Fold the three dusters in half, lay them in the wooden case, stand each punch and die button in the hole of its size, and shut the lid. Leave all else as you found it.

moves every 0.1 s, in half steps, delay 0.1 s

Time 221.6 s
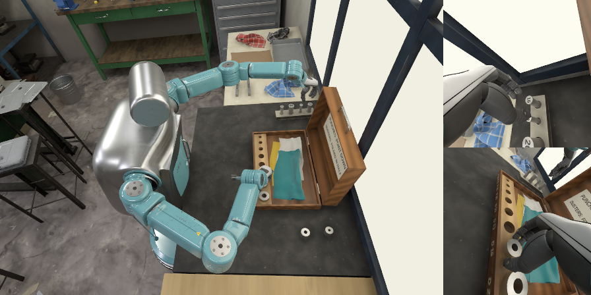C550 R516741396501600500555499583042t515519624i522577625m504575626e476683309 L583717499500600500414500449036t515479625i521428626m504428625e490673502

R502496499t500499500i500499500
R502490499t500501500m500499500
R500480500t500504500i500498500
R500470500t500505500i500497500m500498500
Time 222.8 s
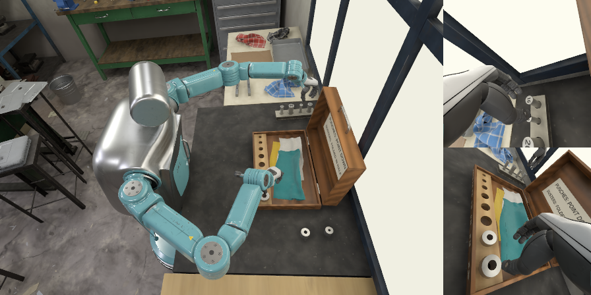C550 R524728383500600500570500571051t515514624i521580625m504580625e473676303 L583717499500600500414500448036t515479625i521428626m504428625e490673502

R544494424500526500500
R541498431500524500500
R538500434500524500500
R537502435500526500500
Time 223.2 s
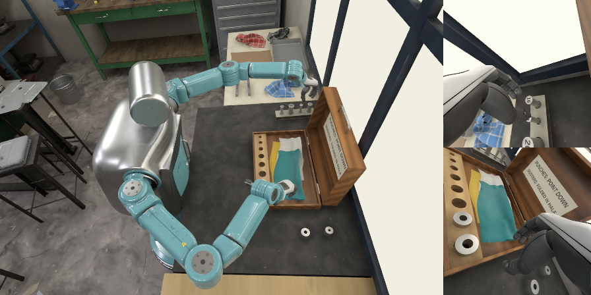C550 R533727368500600500582500557051t515514624i521580625m504580625e468675297 L583717499500600500414500449036t515479625i521428626m504428625e490673502

R535504437498526501500
R536506438497526499500
R536508441499526498500
R533512445500526500500
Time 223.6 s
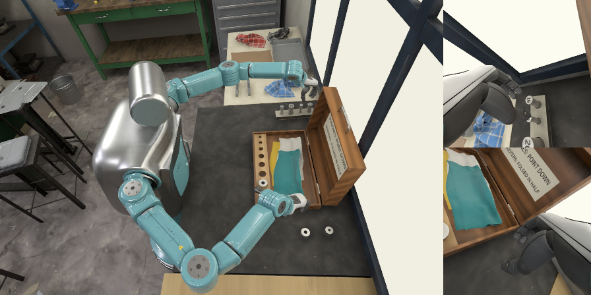C550 R540728354500600500592500540051t515514624i521580625m504580625e465675294 L583717499500600500414500449036t515479625i521428626m504428625e490673502

R530514452500526500500
R527516461500526500500
R522522471499520498500
R517528479499512498500
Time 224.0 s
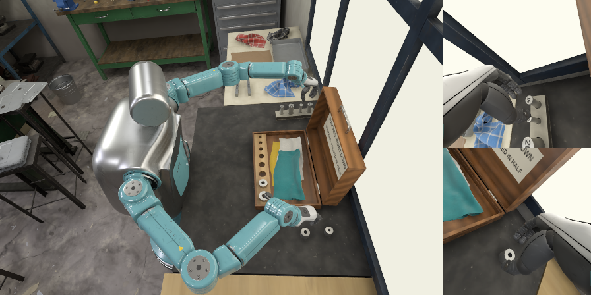C550 R546731345499600500597500522051t515514624i521580625m504580625e465676294 L583717499500600500414500449036t515479625i521428626m504428625e490673502

R511532488
R508530495
hold
R500506500
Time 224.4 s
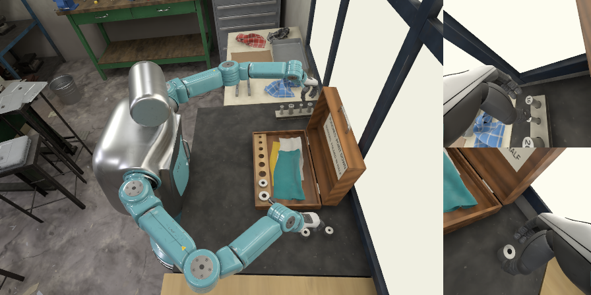C550 R549737342500600500598500519051t515514624i521580625m504580625e466679295 L583717499500600500414500448036t515479625i521428626m504428625e490673502

hold
hold
hold
R502506499m500499500
R502514499
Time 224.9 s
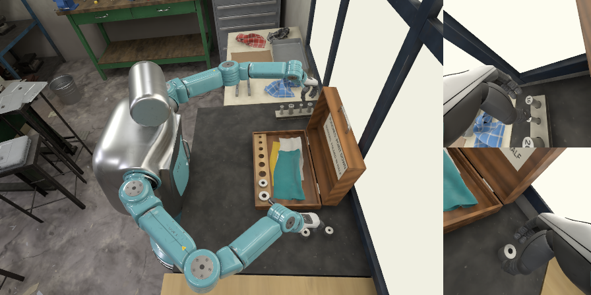C550 R549737342500600500598500519051t515514624i521580625m504580625e466679295 L583717499500600500414500449036t515479625i521428626m504428625e490673502

R502520499
R502520499
R502518499
R502516499
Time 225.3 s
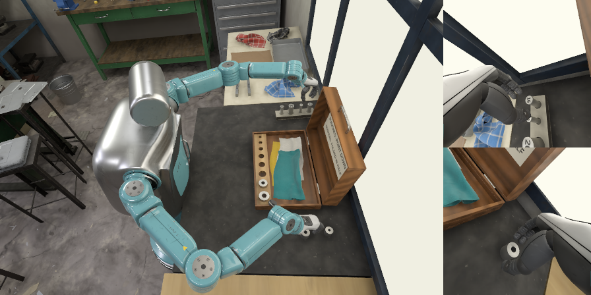C550 R549741342500600500598500519050t515514624i521580625m504579625e466681296 L583717499500600500414500449036t515479625i521428626m504428625e490673502

R500510500
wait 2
R500500500
hold
Rt500505500i500495500m500495500
hold
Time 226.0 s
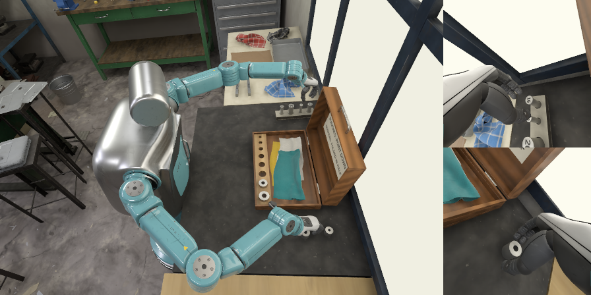C550 R549743342500600500598500519050t515514624i521580625m504579625e466682296 L583717499500600500414500449036t515479625i521428626m504428625e490673502

Ri500495500m500495500
Rt500504500i500495500m500495500
Rt499504500i500495500m500495500
Ri500495500m500495500
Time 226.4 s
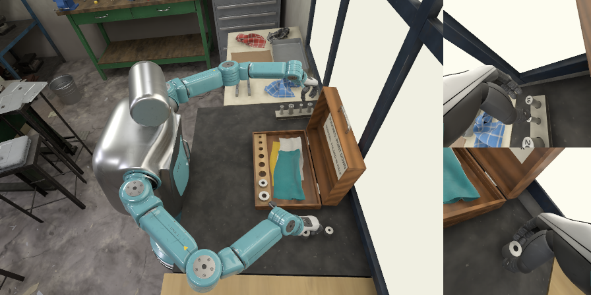C550 R549743342500600500598500519039t516519624i521574625m504573625e466682296 L583717499500600500414500449036t515479625i521428626m504428625e490673502

Rt500504500i500495500m500495500
Rt500504500i500494500m500495500
Rt500504500i500500499m500501500
Rt500504500i500502500m500502500
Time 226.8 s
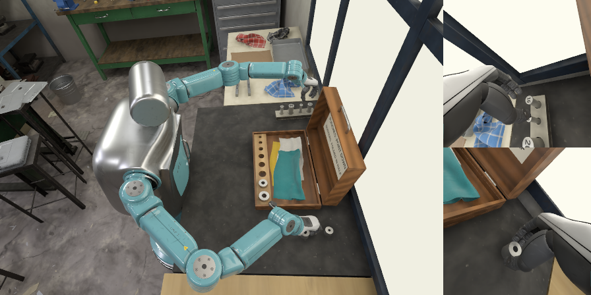C550 R549743342500600500598500519029t515523624i521568626m504568625e466682296 L583717499500600500414500449036t515479625i521428626m504428625e490673502

Rt500503499i500496499m500498499
Rt501509498i500491499m500494499
Rt501514496i500487497m500493498
Rt501516496
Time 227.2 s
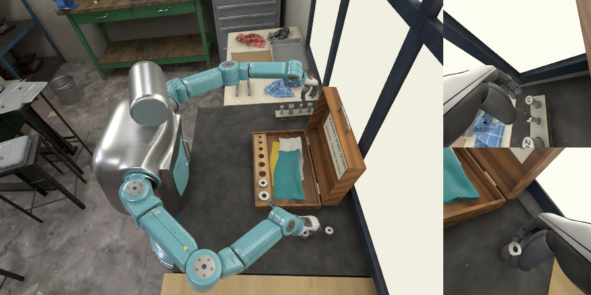C550 R549743342500600500598500519025t515525624i521566625m504566625e466682296 L583717499500600500414500449036t515479625i521428626m504428625e490673502

Rt501517496i499489497m500494499
hold
hold
hold
R500488500
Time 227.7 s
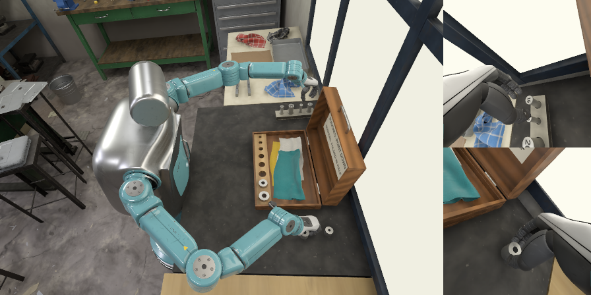C550 R549743342500600500598500519024t515526624i521565625m504565626e466682296 L583717499500600500414500449036t515479625i521428626m504428625e490673502

R500474500
R500456500
R500446500501498502500
R496450505501492502500
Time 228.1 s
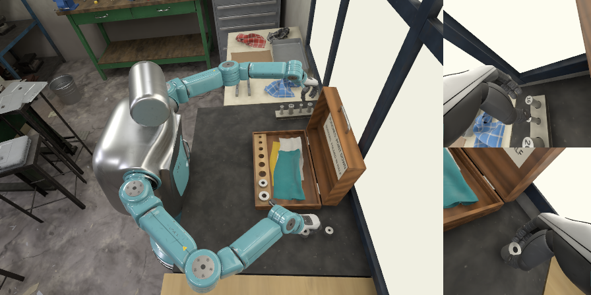C550 R549738342500600500598500519024t515526624i521565625m504566626e466680295 L583717499500600500414500449036t515479625i521428626m504428625e490673502

R492462513500486500500e499478496
R484472530500480500500e501482497
R475476545500476500500
R467480562500474500500
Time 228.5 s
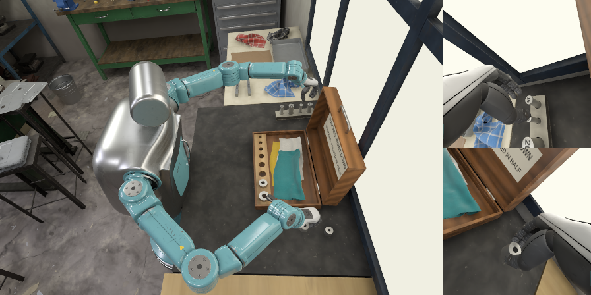C550 R547730345500600500596500528024t515526624i521565625m504566626e466676295 L583717499500600500414500449036t515479625i521428626m504428625e490673502

R463484572500476500500
R460486578500476500500
R457488581500476500500
R459492579501474502500
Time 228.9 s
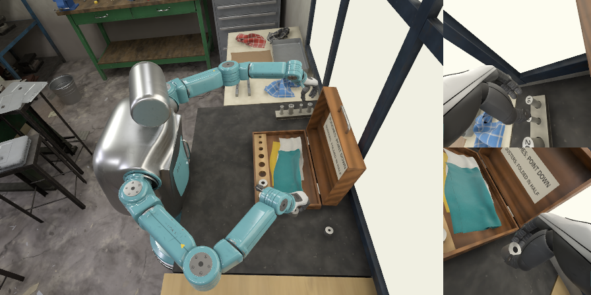C550 R540726359500600500589500545024t515526624i521565625m504566626e467675296 L583717499500600500414500448036t515479625i521428626m504428625e490673502

R462494577501474502500
R465496575500478500500
R464498573500480500500
R464500576501480502500
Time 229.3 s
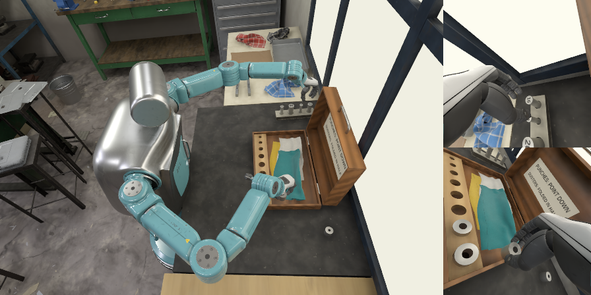C550 R532725376500600500580500560024t515526624i521565625m504566626e472675301 L583717499500600500414500448036t515479625i521428626m504428625e490673502

R463502579501480502500e526496536
R465502578502480499500
R466502577502480499500
R468504571500482500500
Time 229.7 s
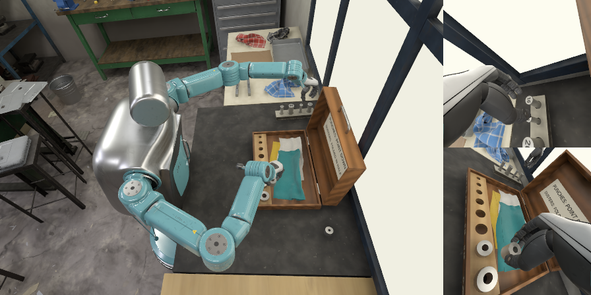C550 R524725392500600500570500571024t515526624i521565625m504566626e477674308 L583717499500600500414500448036t515479625i521428626m504428625e490673502

R473504565500482500500
R480504554500480500500
R484508541500482500500
R490524528t501516496m501494497
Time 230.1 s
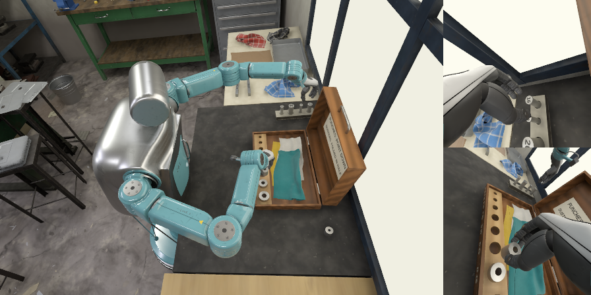C550 R518727406500600500559500580024t515526624i521565625m504566626e482675317 L583717499500600500414500448036t515479625i521428626m504428625e490673502

R494538520503496501500
R499540510
R501532504500500500500
R499518503
